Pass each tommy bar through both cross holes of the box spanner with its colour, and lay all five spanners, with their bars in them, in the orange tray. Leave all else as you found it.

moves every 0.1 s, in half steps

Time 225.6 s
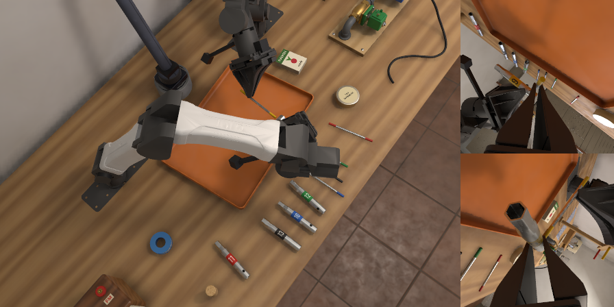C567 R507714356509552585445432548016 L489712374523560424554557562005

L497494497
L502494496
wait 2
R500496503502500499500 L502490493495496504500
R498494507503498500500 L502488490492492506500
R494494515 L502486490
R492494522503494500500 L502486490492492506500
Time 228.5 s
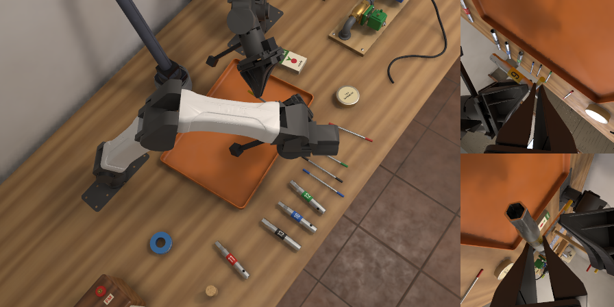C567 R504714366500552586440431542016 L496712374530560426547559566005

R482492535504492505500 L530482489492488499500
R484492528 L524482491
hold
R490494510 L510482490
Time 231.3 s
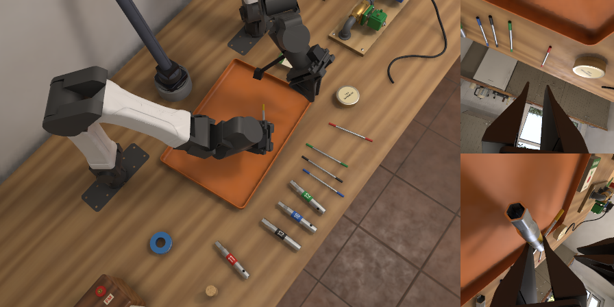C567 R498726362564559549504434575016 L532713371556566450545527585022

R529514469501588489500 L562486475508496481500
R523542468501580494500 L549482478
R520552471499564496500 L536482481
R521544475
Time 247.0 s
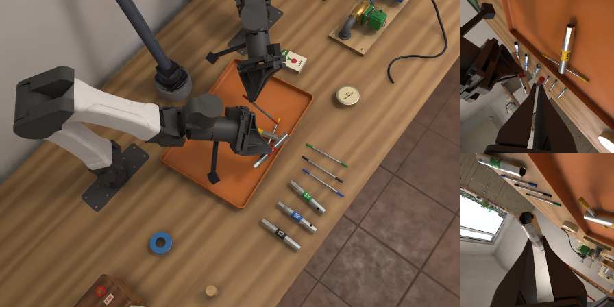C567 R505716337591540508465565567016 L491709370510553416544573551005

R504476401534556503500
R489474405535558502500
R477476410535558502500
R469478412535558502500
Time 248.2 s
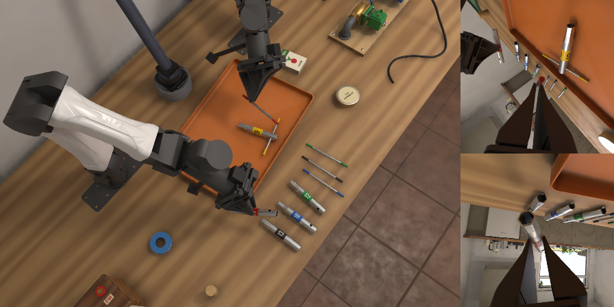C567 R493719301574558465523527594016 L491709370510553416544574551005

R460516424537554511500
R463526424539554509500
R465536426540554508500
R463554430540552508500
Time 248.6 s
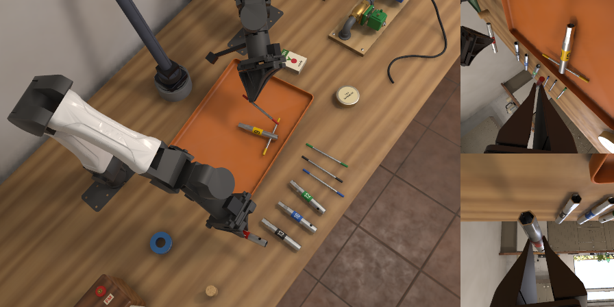C567 R488721290563565458543516589016 L491709370510553416544574551005

R459570438540550508500
R462578451538544508500
R468576464531536506500
R483556480523524502500
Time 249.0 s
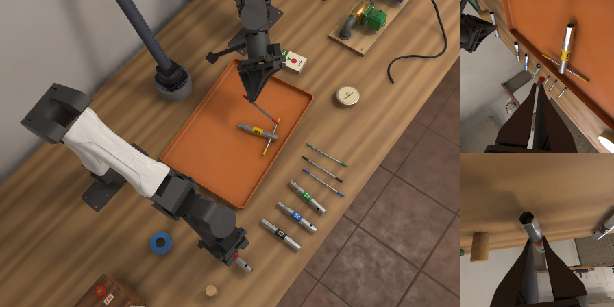C567 R480733279546577456564505576016 L491709370510553416544574551005

R500534490
R509518498
R510518500506504495500
R510518500
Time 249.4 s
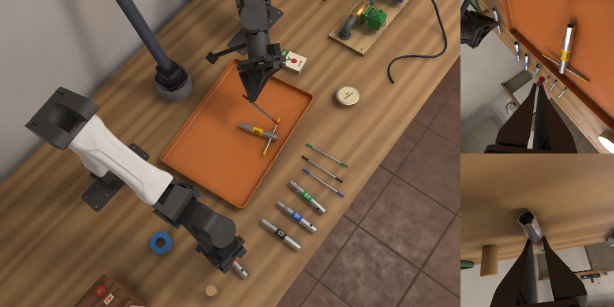C567 R478736278544579456568503573016 L491709370510553416544574551005

hold
hold
hold
R500500500500500500500
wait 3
R500500500500500500515
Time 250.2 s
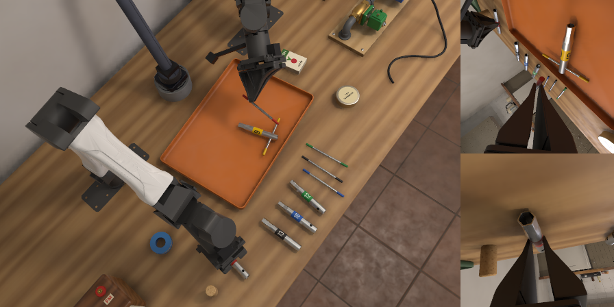C567 R479736277544578456569502573016 L491709370510553416544574551005

hold
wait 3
R503480497503500497500
R505458496501500494500
R495458504511500488500
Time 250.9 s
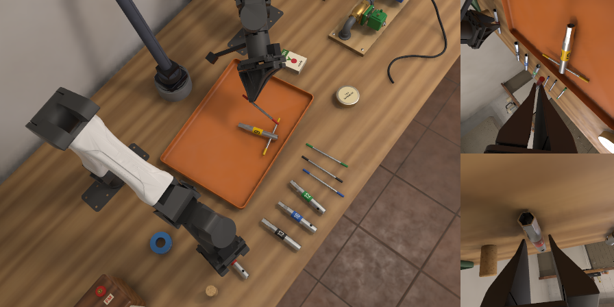C567 R478736278544579456569502573031 L491709370510553416544574551005

R482464510526502478500
R486462501536500462500
R493466495542500450500
R497486503550496448500
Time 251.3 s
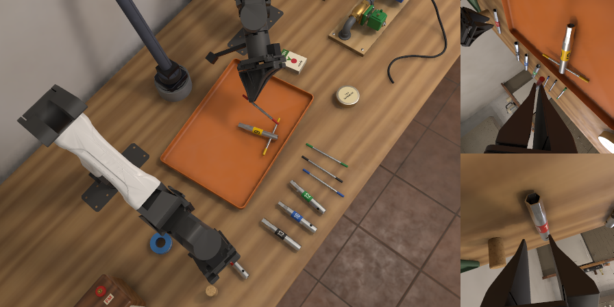C567 R477731275550577461570491571031 L491709370510553416544574551005

R499508514555492450500
R504510520550490454500
R508508522542490463500
R509510524532490473500
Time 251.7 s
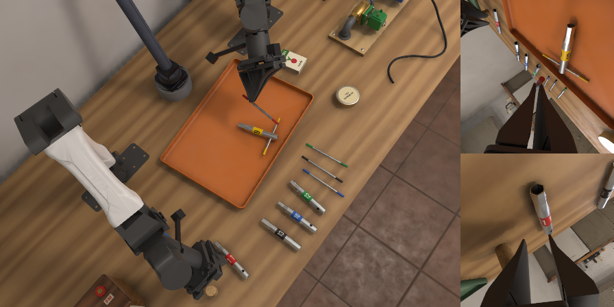C567 R474731273566572477565461565031 L491709370510553416544574551005

R509506524
hold
hold
R510520518
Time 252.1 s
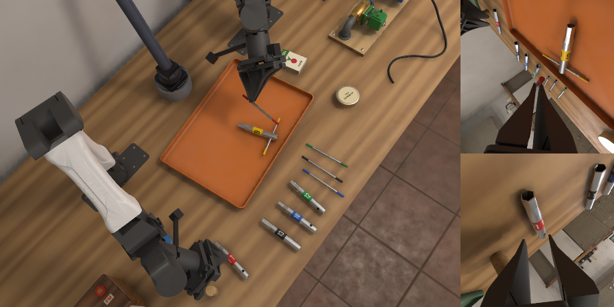C567 R475730275571569485560452564031 L491709370510553416544574551005

R515530524506496498500
R519538529507494496500
R521542532
R520536528
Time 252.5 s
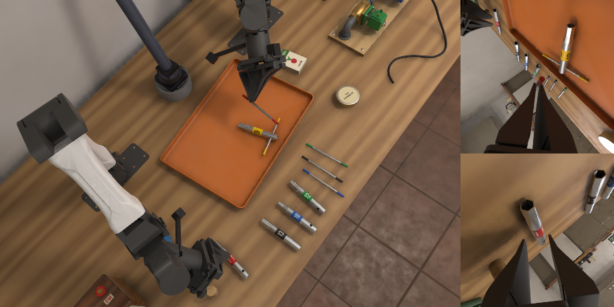C567 R476733278571569487559451564031 L491709370510553416544574551005

R516528523505496496500
R514522517
R511522514503498497493
R505524506500502500500
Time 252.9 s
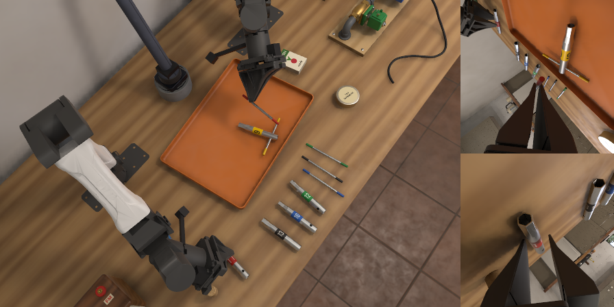C567 R478735279572568488558450565031 L491709370510553416544574551005

R501530502498506504488
R498532501499506506500
R498534501499506506469
hold
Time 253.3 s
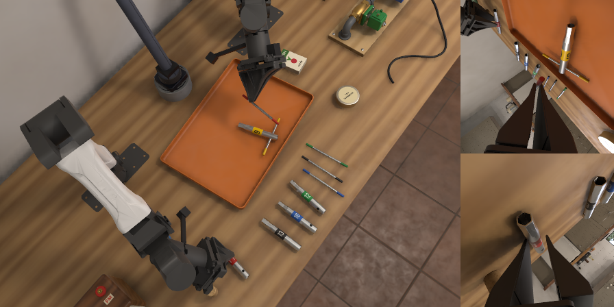C567 R479736279573567486558451565016 L491709370510553416544574551005

hold
hold
R491530508
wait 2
R493488501498500501500 L499490496496500501500
R495448494493496495500 L499496498497500500500
R491416502486492496500
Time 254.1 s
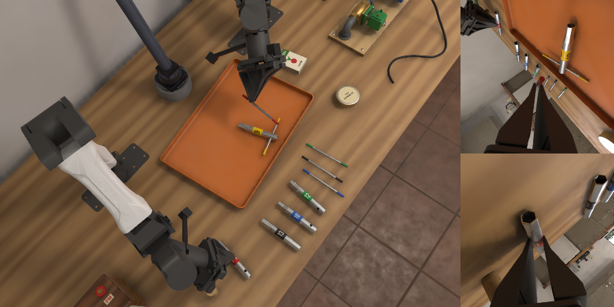C567 R479735278573567486558450565016 L491709370510553416544574551005

R494392515476488496500
R511396535460478492500 L500488500494500499500
R527420555446468488500 L500480500493500501500
R538452575438458491500 L496478501491502502500
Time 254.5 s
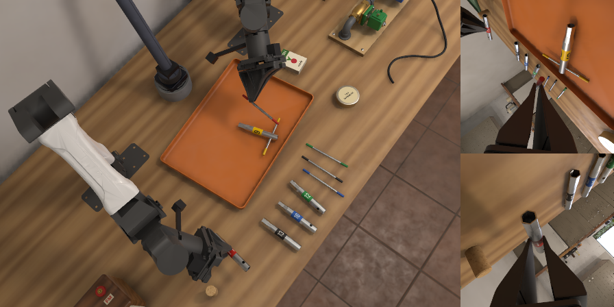C567 R480722282577561483550457575016 L491709370510553416544574551005

R537480583437456492500 L491476502491504502500
R538488578434458492500 L490476498490506503500
R546476566429458486500 L489474493488506502500
R552460560424458480500 L491476492
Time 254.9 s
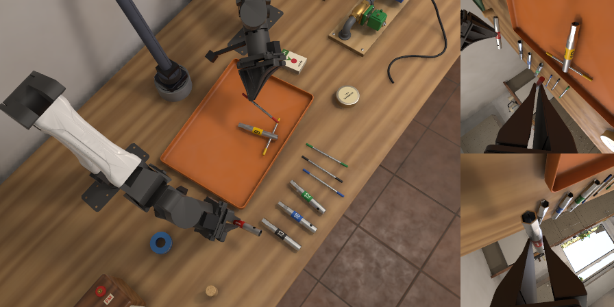C567 R484722297581558488532474591016 L490707370509551414544575549005

R558454558424458477500 L491474492488504502500
R557468559425458481500 L494474492488504502500
R557484559429458486500 L494474492
R554488562429458486500
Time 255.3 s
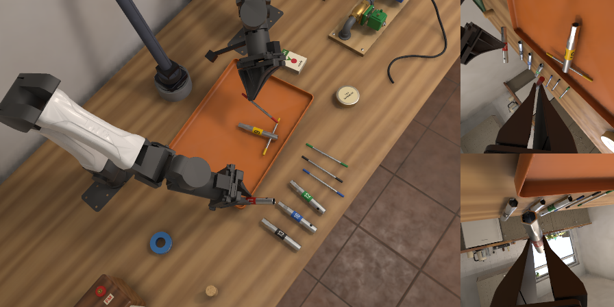C567 R492719309586550493508501600016 L490707370509551414545575549005

R558484564428456485500 L491472492
R566466565427458480500 L489472493488506502500
R576444567426458473500 L486472493
R573436572426458470500
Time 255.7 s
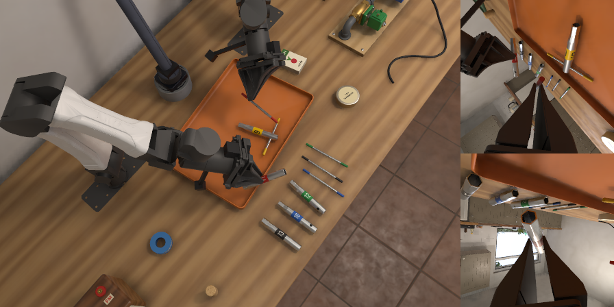C567 R499718322590544501485529594016 L490707370508551414545575549005

R564432574428458469500 L488472492488506502500
R541436575431458469500
R516442573437462471500 L488472492
R503454557447470474500
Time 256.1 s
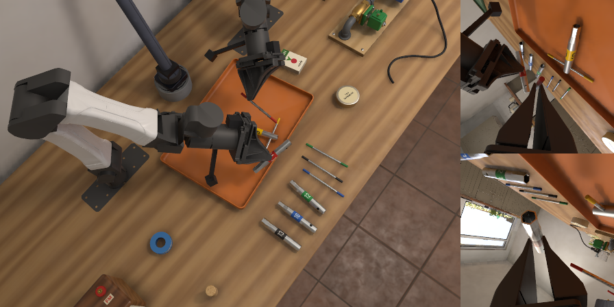C567 R504714337592538511467559574016 L489706370508550414545575548005

R495466541459480479500 L491474492
R495480519474488488500 L496484495493502501500
R502484506485496491500 L502494496497500500500
R507482499 L503496497
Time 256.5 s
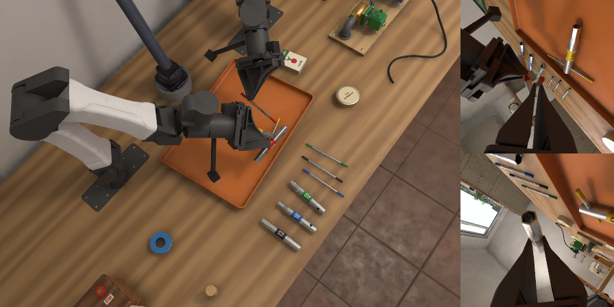C567 R503714343592537516462570561016 L489707370508550414545575548005

R507482499496500493500
L500496497497500500500
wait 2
R507480512506496492500 L507494496497496497500
R509476524515492490500 L515494496496494495500
R511472530520490489500 L517494496498492494500
R512470534521490488500 L519494495498490494500
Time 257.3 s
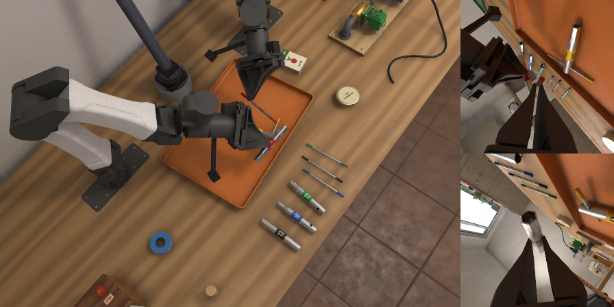C567 R503714343592537517461569561016 L490707370509551414545575549005

R511468530518490488500
R511472522 L513492497
R507478512508496491500 L507492496497496497500
R505486503503500495500 L502492499497500500500
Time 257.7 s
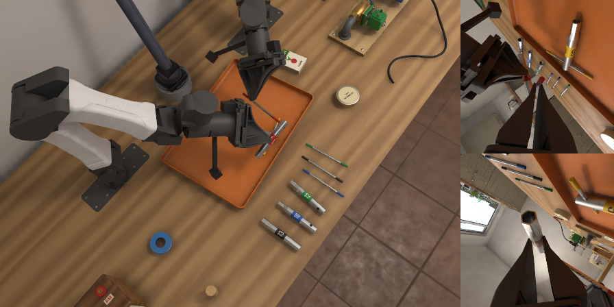C567 R504713346591534521460566564016 L491707370511550414545574550005

R504488502 L500492497
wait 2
R508478504504500492500 L502492499497502497500
R512470505508502488500 L502494499498504494500
R512468505
R512470505
R508478504505500491500 L500492497497502497500
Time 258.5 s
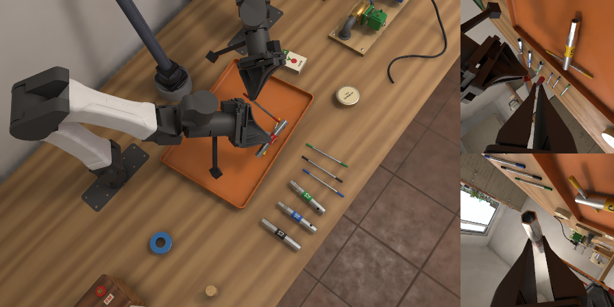C567 R504713346592534521461565565016 L491707370511550414546574549005

R506486501501500494500 L500492497497500500500
R504488502
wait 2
R509478495500502490500 L500492497496502498500
R514470491501506486500 L502492499497502497500
R514468491500506484500
hold
R507480496501504492500
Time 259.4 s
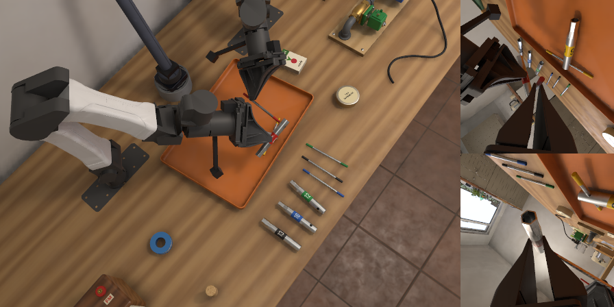C567 R504712345592533521462566565016 L491707370511550414546574549005

R502492499500500497500 L500492497497500500500
R500496500
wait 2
R496504498498500504500 L500490497497498503500
R492512499498500507500 L499490496497498505500
R492514499
hold
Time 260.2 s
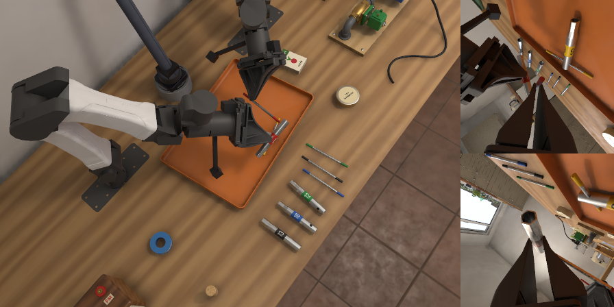C567 R504712345592533521462566565016 L491707370511550414546574549005

R499498498500500500500 L500490497497498503500
R504490499500500497500 L500492497497500500500
R504488499501500494500
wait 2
R508478501502500490500
R511470501501500486500
R514468501
R511470501
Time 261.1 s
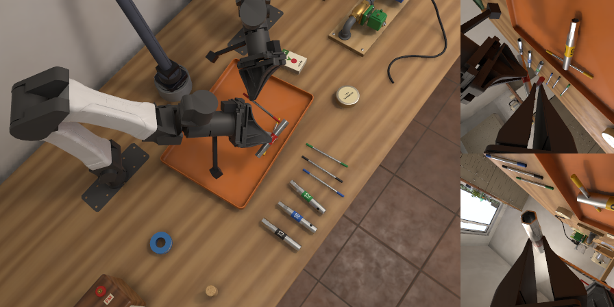C567 R504712345592533520462566565016 L491707370511550414546574549005

R508480501501500492500
R506488501501500494500
R503490500
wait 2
R502492512500496497500 L502490496496498498500
R498494523500492497500 L506488495
R498494525 L511486494494496499500
R498494525500492497500 L516486494494494499500
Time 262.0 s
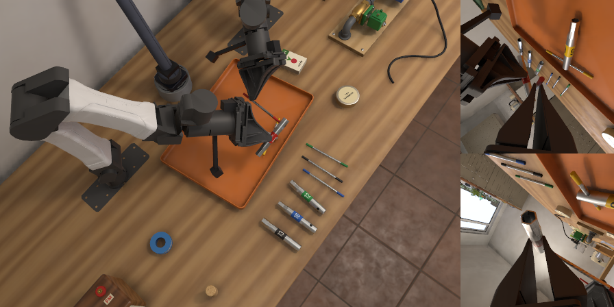C567 R504712346592533522461566565016 L491707370512550414546574550005

R499494521 L516486494494494499500
R500494516500494497500 L516486494
R500494513 L513488494494494499500
hold
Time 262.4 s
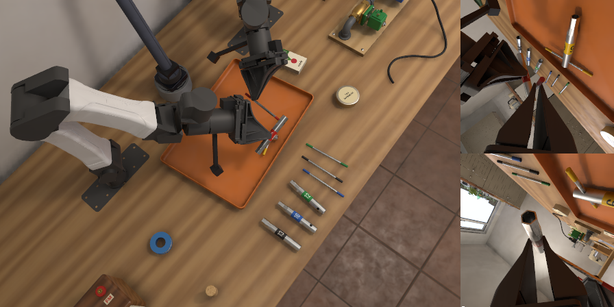C567 R504712348592533523460566564016 L493707370513550415545574550005

R501494507 L505486493494498499500
R501494504500498497500 L502486493
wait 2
R501496507499496498500 L505480491493494504500
R497500513497492500500 L510476487489490509500
R495500519497490500500 L515476487489486509500
R494500528497488500500 L521476488491486508500
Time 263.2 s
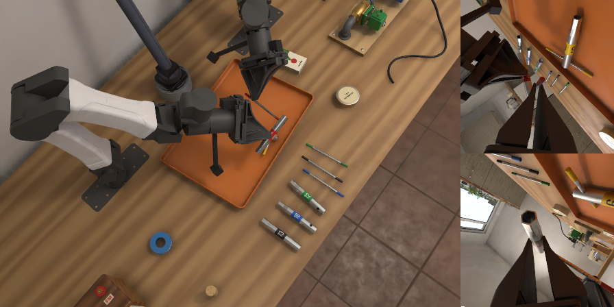C567 R504712348592533523460566564016 L493707370513550415543575551005

R492500538498486501500 L527478488491486505500
R492502540500486500500 L531480490492486499500
R492502540501486502500 L531480490492488499500
R491500539500488500500 L529480491492488499500
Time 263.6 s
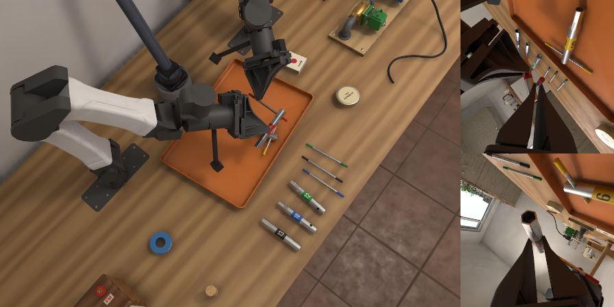C567 R503712352590533527457566562016 L495706370516550415540576552005

R491500536500488500500 L532480492492488499500
R491500539500488500500 L532480492492488499500
R491500536500488500500 L532480492492488499500
R491502533 L531480493492488499500
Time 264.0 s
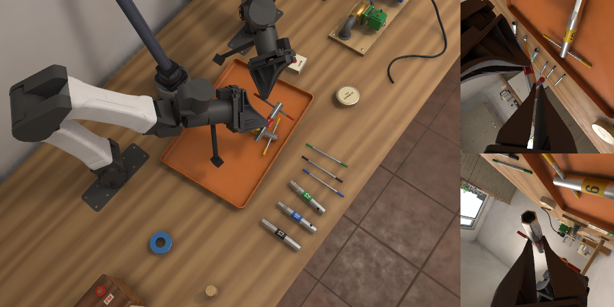C567 R502712357589533531455566560016 L499706370520550416537576554005

R493502526500492500500
hold
R496502511 L511480491
R497502505 L508480491492496499500
L506480492
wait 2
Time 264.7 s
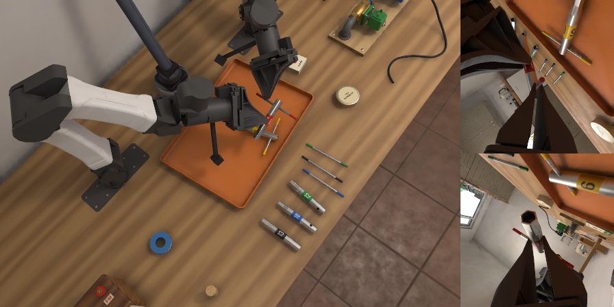C567 R502712358589533532454566560016 L500706370521550416537576554005

L506480492493496498517
hold
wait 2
L504476499
L500470513494500499500
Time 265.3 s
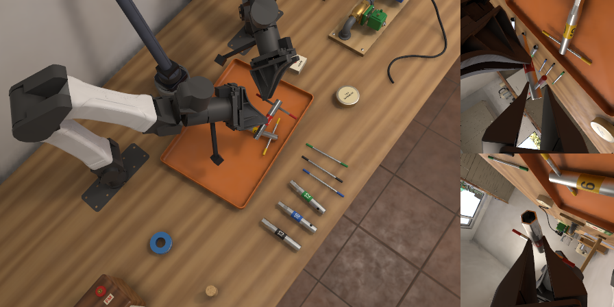C567 R502712358589533532454566560016 L500706370521550416537576554022

R501504507497498503500 L501460533497502497500
R505508509491500505500 L509452555501504492500
R508514516485500510500 L534462557513504484500
R510516528480500514500 L578484542528502471500
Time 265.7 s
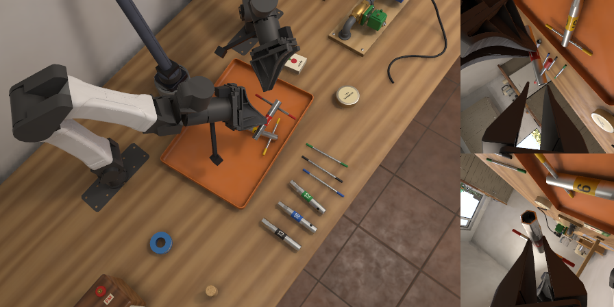C567 R501713359588534532453566559016 L501702373522548415538576552022

R514514543476498518500 L617506525542500460500
R516512554472498520500 L642518518550502454500
R515518563466496525500 L653520522553506454500
R512530568460496530500 L653514529550510456500
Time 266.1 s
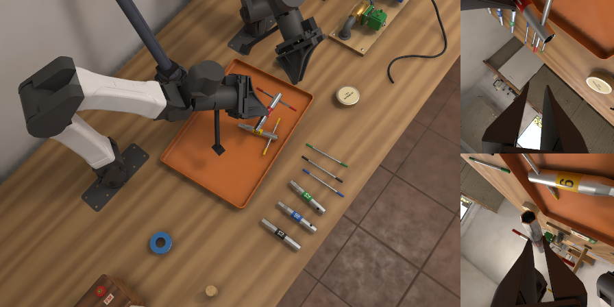C567 R503716368583546532444566550016 L522701377538557427546557568022

R505542566457498536500 L642504534544514459500
R500554560461502537500 L620498533537516467500
R501558548467506532500 L594500529532516473500
R506554536478508521500 L566500523525516480500
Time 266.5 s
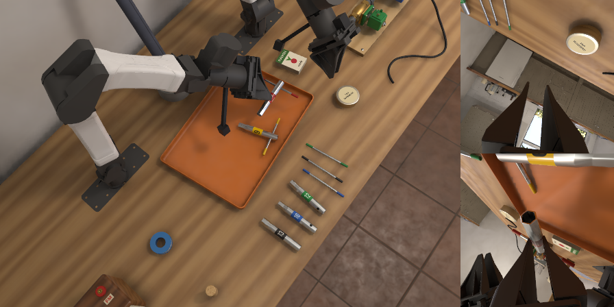C567 R505721380574562526433564538016 L543702382548562438553536577022

R504554517 L538500515
R493558498488508507500 L519498508
R488552489491506505500
R491542489494506502500
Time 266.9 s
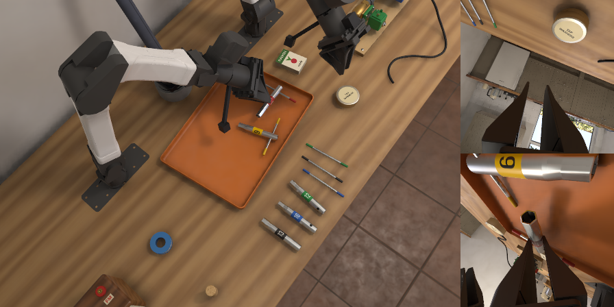C567 R504729382569569521429561535016 L548703384549563440558527577022

R492538491 L502494499
R496532495497504500500
R502522499
hold
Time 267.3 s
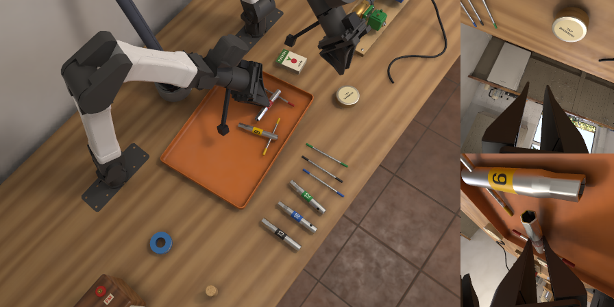C567 R503732381569570520429561535016 L548703384549563440559527576022

hold
R497520497
hold
R497520497497504500510 L502496493501500502500
L506498485499498498500
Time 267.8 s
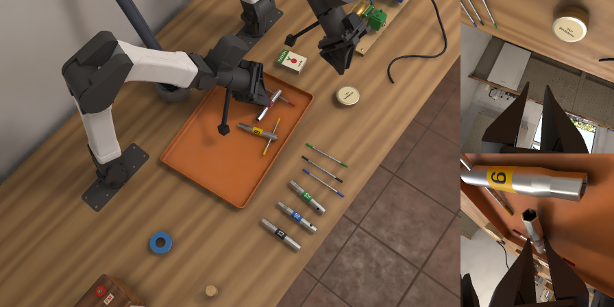C567 R503732381569569520429561535026 L548703384549563440559527576022

R490504498 L503508479499496498500
R480476498500504500500 L497520477502496499500
R464452494500508500500 L492528468503494497500
R444436482503512503500 L487534462
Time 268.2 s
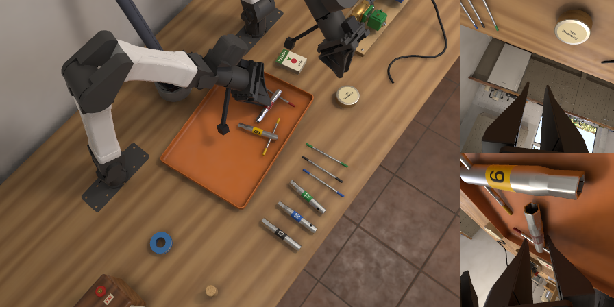C567 R503732381569569519429561535026 L547704381548564440560526576022

R449422454510526497500 L488530451503494497500
R478426414522546492500 L491518435501492494500
R502452374529562491503 L493510423498490491500
R516478350532574495500 L490510412498490491500
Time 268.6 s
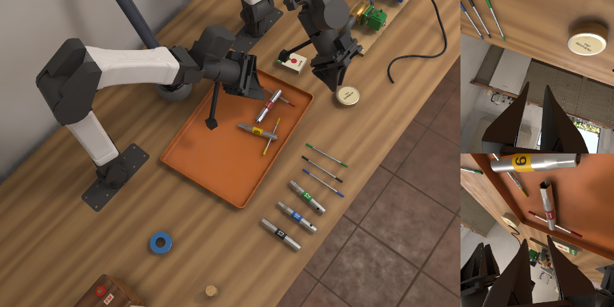C567 R500719376575564517437560549029 L543709374548566442560524576022

R519492334533578496500 L491508404498490491500
R518492343535578495500 L491510401496488493500
R518494358537574495500 L487520409503488495500
R520506370538570502500 L482536422512488498500
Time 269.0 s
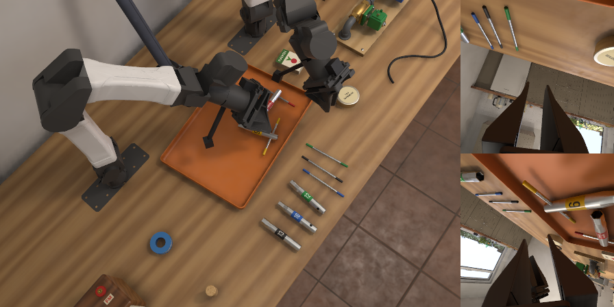C567 R504719352578563498460552576029 L538714362549567444560520577022

R519514373541568505503 L477542428516488500500
R522514376541568505500 L477544431517488502500
R526514377542568504500 L475544435518490503500
R527518379542568504500 L476544439519490505500
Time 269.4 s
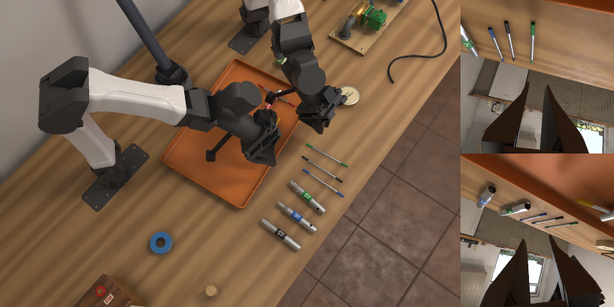C567 R507720331574565482489538592032 L534720350549571449559516579022

R522524378542568504500 L478540445518490503500
R517530379544568506500 L482536453517492504500
R517532379544568506500 L482532463517492504500
R516534378545570504500 L486530470515494503500
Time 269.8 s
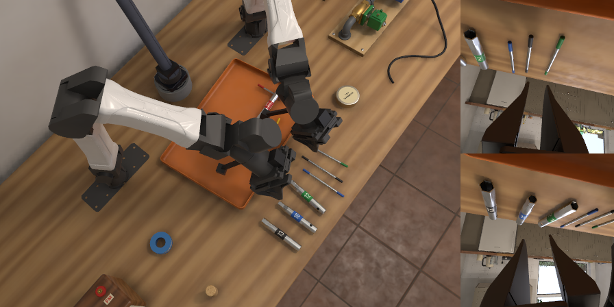C567 R510722311566569470521522595032 L531724341548575454558512581022

R515534386542566504500 L488524479515494503500
R511534397541562505500 L490522488
R508532418536552506500
R503528443531540506500 L497514500
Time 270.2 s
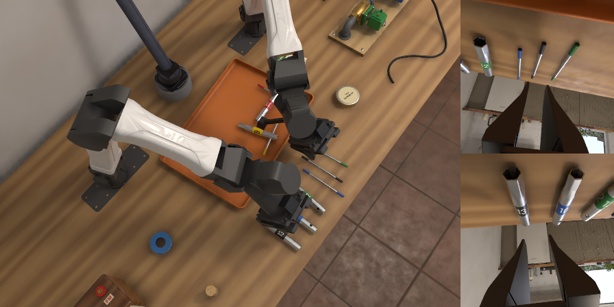C567 R513725292556574462549508587032 L529726338547577458557510582022

R499524470525528505500
R495520491
L500508497
hold
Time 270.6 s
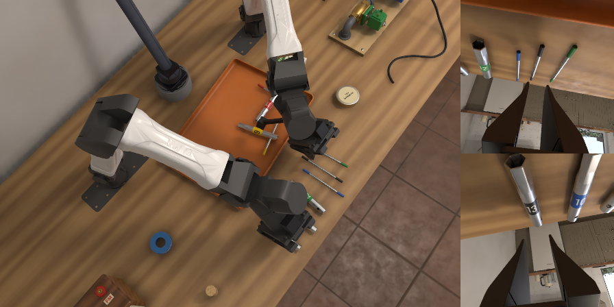C567 R513727288551577461559502581032 L529727338547578459556509582022

hold
R501524502503500503500 L495524497503500503500
R500540500500500503500 L492542499501504504500
R501560504503500500500 L496560501502504506500
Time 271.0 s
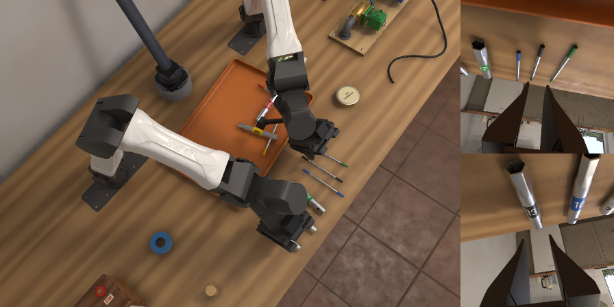C567 R513727288550578462559501581032 L529727338547578459556509582022

R502578509506500501500 L500576503
R498582510507500502500 L499580506
R500574510 L500570503
R504556507507500499500 L502554499
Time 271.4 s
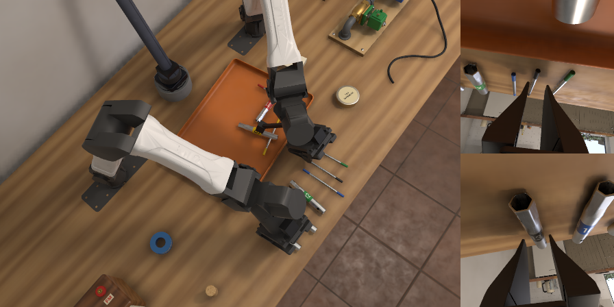C567 R512736289549579463559502581032 L529735339545579460557509582022

R508542506 L505542496500504503500
R507536505 L505536496
R505536506 L503536500
R501536507
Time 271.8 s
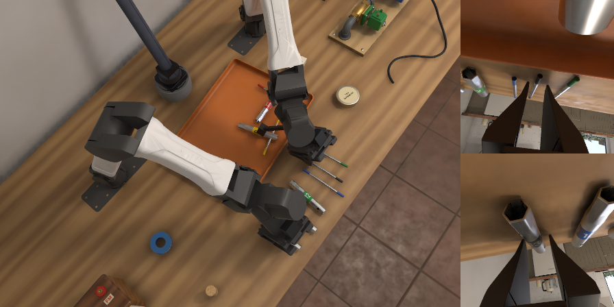C567 R513737289550578463559500581032 L529736338545578458557511581022

R498534507
L499532506
R498534507504500502468 L499532506504502502478
hold
hold
